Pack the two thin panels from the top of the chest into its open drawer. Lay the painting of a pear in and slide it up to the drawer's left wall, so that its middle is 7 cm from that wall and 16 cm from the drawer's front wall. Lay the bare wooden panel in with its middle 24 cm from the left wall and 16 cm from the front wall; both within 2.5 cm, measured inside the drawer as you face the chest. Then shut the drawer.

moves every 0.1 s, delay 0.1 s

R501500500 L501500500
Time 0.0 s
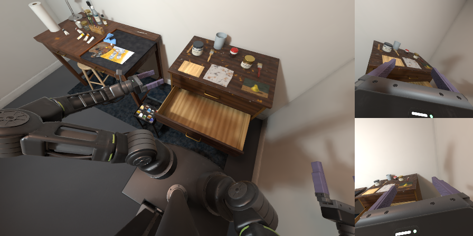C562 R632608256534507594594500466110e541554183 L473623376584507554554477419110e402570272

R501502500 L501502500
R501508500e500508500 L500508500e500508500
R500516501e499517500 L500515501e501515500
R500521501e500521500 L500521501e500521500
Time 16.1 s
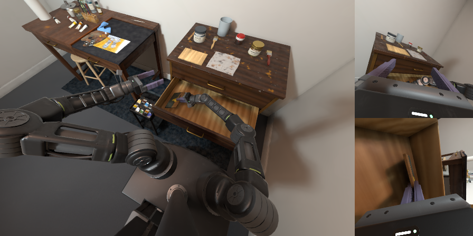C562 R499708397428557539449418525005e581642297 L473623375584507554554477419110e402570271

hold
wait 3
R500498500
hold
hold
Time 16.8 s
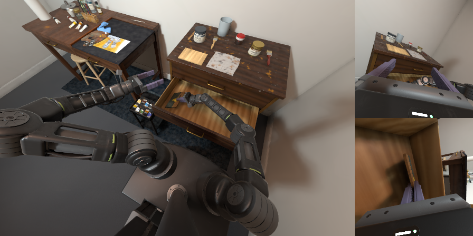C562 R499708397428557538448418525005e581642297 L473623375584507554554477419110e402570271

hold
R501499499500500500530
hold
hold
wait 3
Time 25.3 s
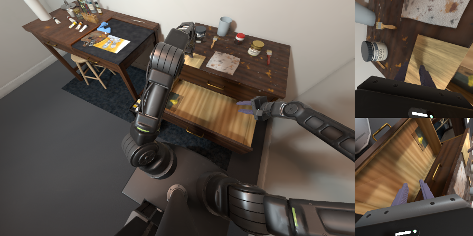C562 R590650343469576556463436567035e617567226 L525637445521580556472560425035e492564327

L488502478
L489502479
L493502486
hold
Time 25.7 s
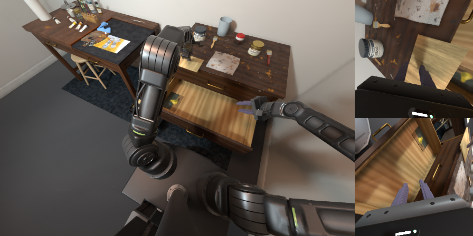C562 R590650343469576556463436567035e617567226 L521637436521580556472560425035e489556320

hold
L497489496503500499500
L495478493507500497500
L492478486512502494500
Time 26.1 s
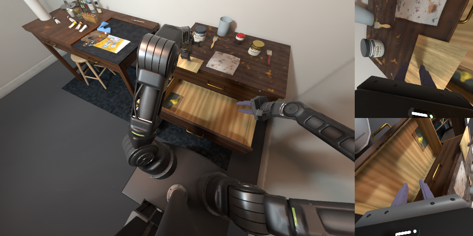C562 R590650343469577556463436567035e617567226 L520634435522578558472562427035e487554318

L489490480514503493500
L488497479514503493500
L489501480512503494500
L488501481512503495500
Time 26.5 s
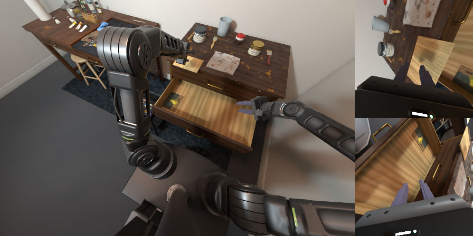C562 R590650343469576556463436567035e617567226 L516630427531562572477578442035e472545310

L489498482512503495500
L490496483511503494500
L491498481512504494500
L490500477514504493500
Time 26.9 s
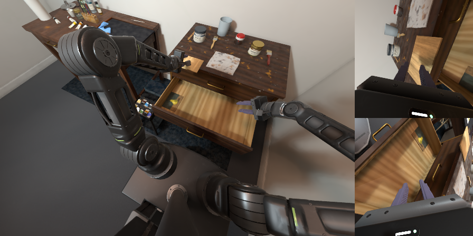C562 R590650343469577556463436567035e618567226 L512630419538546580481589458035e453545308

L490503477515504492500
L491506480516504492500
L494513486516505491500
L498521494516505491500
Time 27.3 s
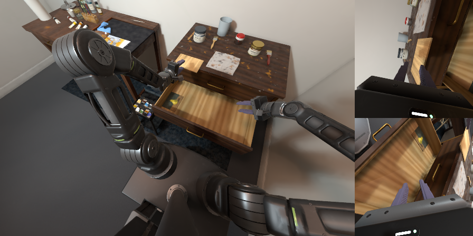C562 R590650343469577556463436567035e618567226 L508632410547522585489598481035e448547309

L502524503513502492500
L507521512510500494500
L510513517506498497500
L511505519503496499500
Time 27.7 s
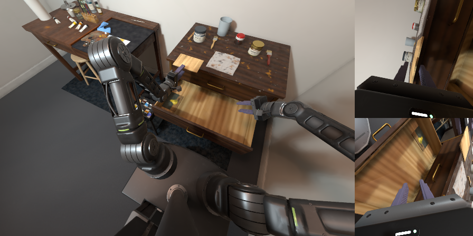C562 R590650343469577556463436567035e618567226 L510641412551502586499600499035e451561328

L511501520501496500500
L511500520500496500500
L509499515500497500500e512504505
L504499506500498500500
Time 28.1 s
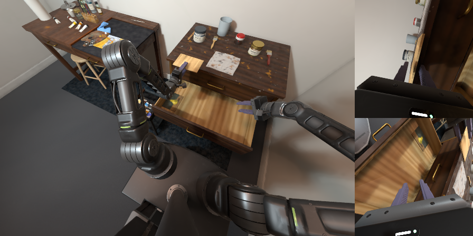C562 R590650343469577556463436567035e617567226 L515641421546500589500600500035e455566333

hold
hold
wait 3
L500500500
hold
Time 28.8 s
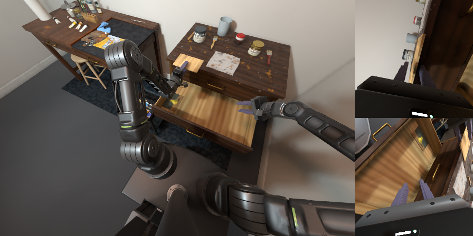C562 R590650343469577556463436567035e617567226 L515641422545500589500600500035e457566334

hold
hold
L500499499500500500465
hold
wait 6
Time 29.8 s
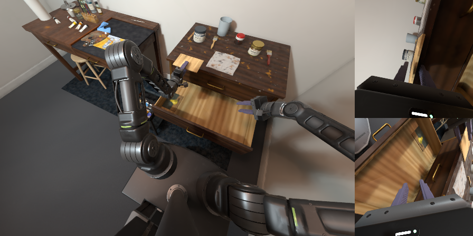C562 R590650343469577556463436567035e617567226 L516641422545500589500600500033e457566334

hold
hold
hold
hold
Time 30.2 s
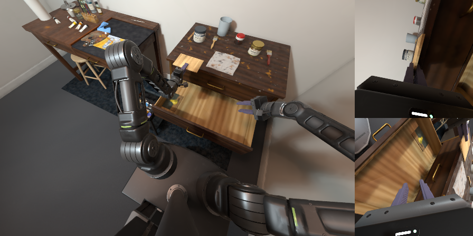C562 R590650343469577556463436567035e617567226 L516641422545500589500600500006e457566334

L499491497
L497477494500501500500
L494473481500505500500
L488483462500510500500
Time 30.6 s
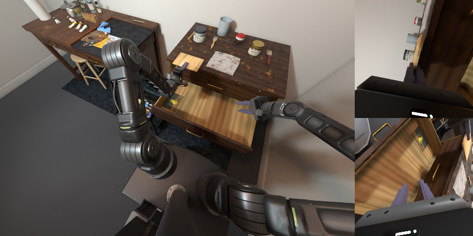C562 R590650343469577556463436567035e617567226 L515637421545500589500600500005e456563331

L484492451501514499500
L483495447501516499500
L487499452500517501500
L492504460499518502500
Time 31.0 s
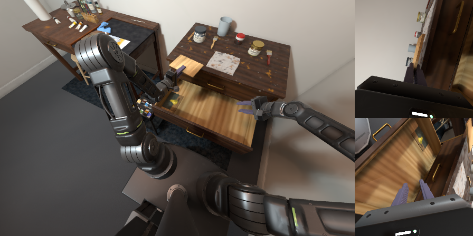C562 R590650343469577556463436567035e618567226 L509632402561500579500600500005e447555320

L497509470499519504500
L501512478499519505500
L504514484498519505500
L505515488498518506500
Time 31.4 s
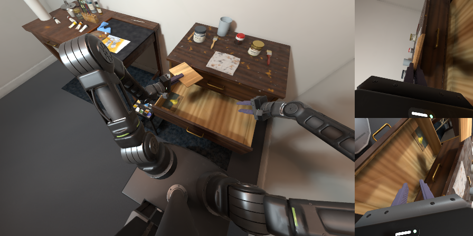C562 R591650343469577556463436567035e618567226 L508636388580506560494600499005e442554317

L506516490498518507500
L507516491498518507500
L508516492498517507500
L508517493498517507500
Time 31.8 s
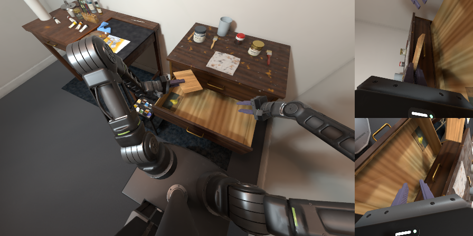C562 R591650343469577556463436567035e618567226 L511643384592516535484599499005e443557321

L508518494498517507500
L508518495499517507500
L508520496499517508500
L508522496499517508500
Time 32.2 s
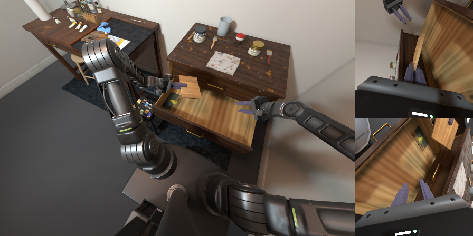C562 R591650343469577556463436567035e618567226 L515651381596527509473596502005e446562328

L509524496499516508500e511519518
L510527498500515509500e511520517
L510531500501515511500
L512536502502515512500
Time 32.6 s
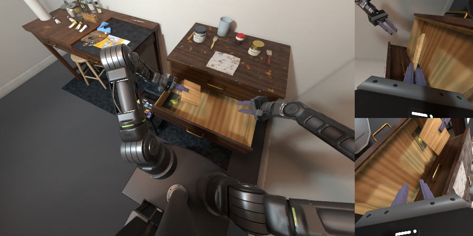C562 R591650343469577556463436567035e618567226 L518662380591539484462592509005e452571336

L514542504503513512500
L515547507504511513500
L513548507504509512500
L510545506504507509500
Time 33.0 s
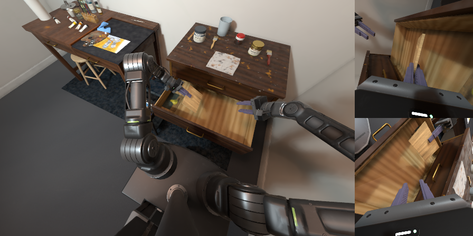C562 R590650343469577556463436567035e617567226 L524681382576556468448583521005e464583344

L506541504503504506500
L503537501e505527506
L500530500
L499521500
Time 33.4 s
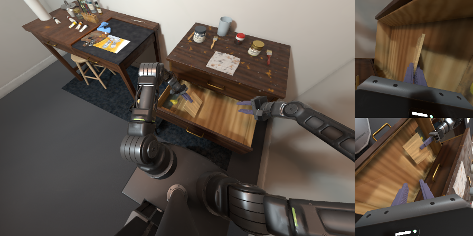C562 R590650343469577556463436567035e617567226 L527700384568564465442577528005e471597348

L499511500
hold
L500500499
L500499499
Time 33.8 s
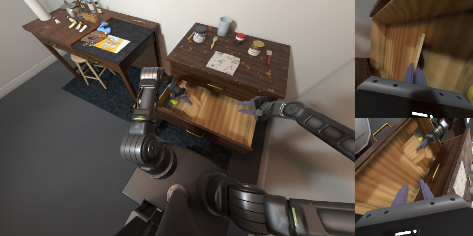C562 R590650343469577556463436567035e617567226 L527707384568564465442577528005e471602349

hold
L500499500500500500530
hold
hold
hold
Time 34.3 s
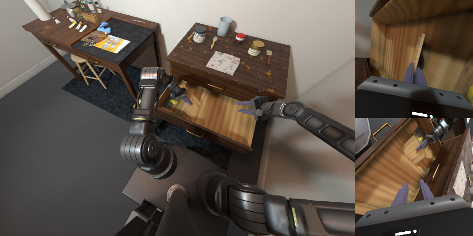C562 R590650343469577556463436567035e617567226 L527707384568564465442577528005e471602349

hold
hold
hold
hold
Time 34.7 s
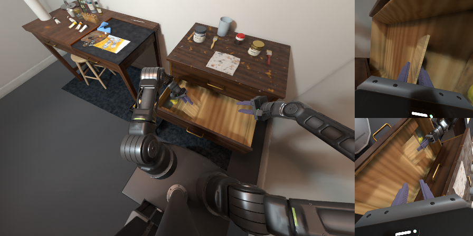C562 R590650343469577556463436567035e617567226 L527707384568564465442577528031e471602349

L498502500
L495509501501500500500
L493514502
L493515502
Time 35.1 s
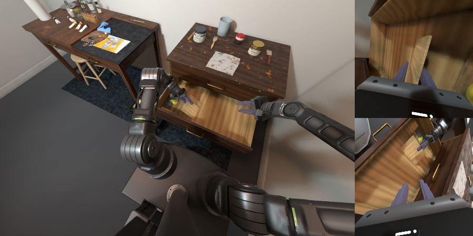C562 R590650343469577556463436567035e617567226 L526709385568565465442576528035e471604350

L493514503
L493514503501500501500
L492510504502500502500
L489505505503500504500
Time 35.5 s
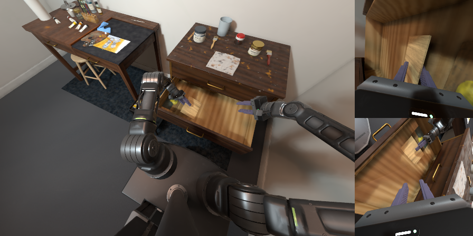C562 R590650343469577556463436567035e617567226 L524715386568565466442576529035e470611350

L486502506503500506500
L485501507503500507500
L485501507504500507500
L485501507504499507500
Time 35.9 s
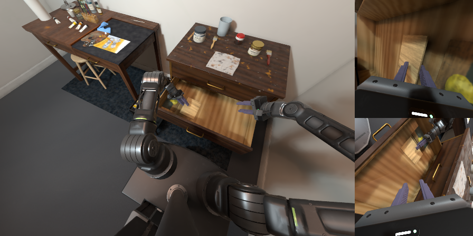C562 R590650343469577556463436567035e617567226 L519717389563571468437571532035e471609350

L488501505503499505500
L494500502501500503500
hold
hold
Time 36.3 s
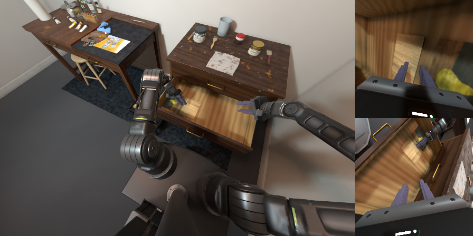C562 R590650343469577556463436567035e617567226 L514717391558577471431564534035e472606350

hold
hold
Le505502500
L500499499500500500465e510501499
L499489500e507492498
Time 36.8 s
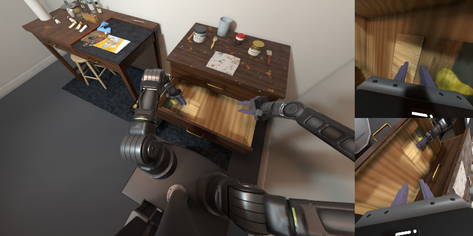C562 R590650343469577556463436567035e617567226 L514717391557577471431564534035e473606350

L498475500500499500500
L503468494500494501500
L514468485499488502500
L521473479499485503500
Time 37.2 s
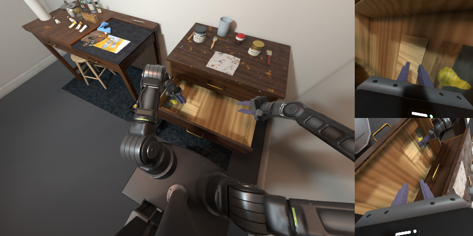C562 R590650343469577556463436567035e618567226 L514709390558577474429564531022e475596348

L523478477499483503500
L523481476499483503500
L523482475499483504500
L523482476499483504500
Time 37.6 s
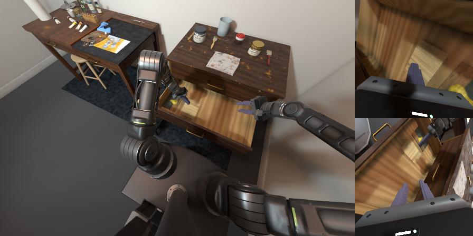C562 R590650343469577556463436567035e617567226 L524699381559580488421560511000e477576340

L523481476498483503500
L523481476498484503500
L523482476499484503500e500475477
L522482475499483503500e498478477
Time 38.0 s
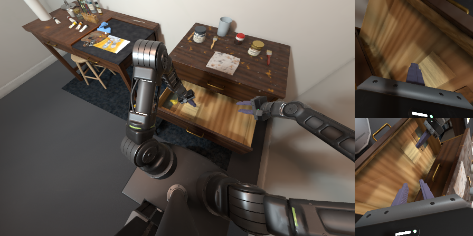C562 R590650343469577556463436567035e617567226 L535691370556583501418556489000e479562329

L520483475499483504500e499480477
L517484475499484504500e498483480
L514486475499485503500e500485481
L510490473499485503500e514485474
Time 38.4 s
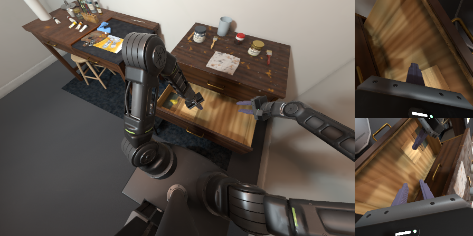C562 R590650343469577556463436567035e617567226 L544683360550586514421551467000e478553320

L506492470499486503500e527484463
L503492469500486503500e531484455
L500494467500485503500e530487448
L496495464499484503500e527490443
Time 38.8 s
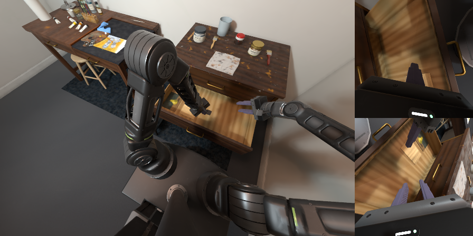C562 R590650343469577556463436567035e617567226 L547679347542588523428547450000e487546305

L493496459499483503500e522493439
L490498455500483503500
L487503454500483504500
L488509456499483504500
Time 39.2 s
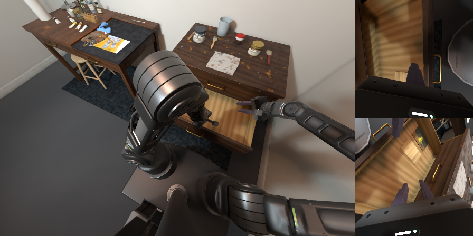C562 R590650343469576556463436567035e617567227 L544678330531590531441543432000e497542278

L491524467499487503500
L492539480500493501500
L496541491e542530492
L498534497499500500500e534526504
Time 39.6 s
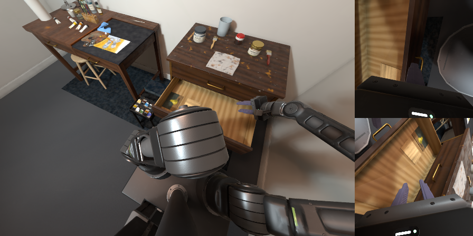C562 R590650344469576556463436567035e617567227 L540688316521591535453541422000e508550260

L499520499499500500500e520516505
L499507499
hold
hold
